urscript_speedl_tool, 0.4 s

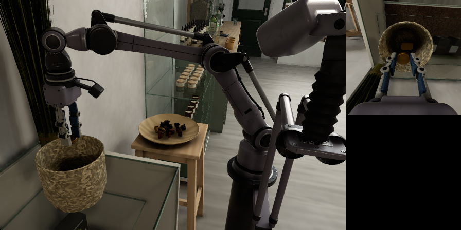R -253 349 579, 0 100 0, -22 0 -98, 33. Camera 1464, 1 44 90, 100 -3 0

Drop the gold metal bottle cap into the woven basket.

speedl(in_tool([-0.003, 0.016, 0.001, 0.00, 0.00, 0.00]), a=5)
rq_move(197)
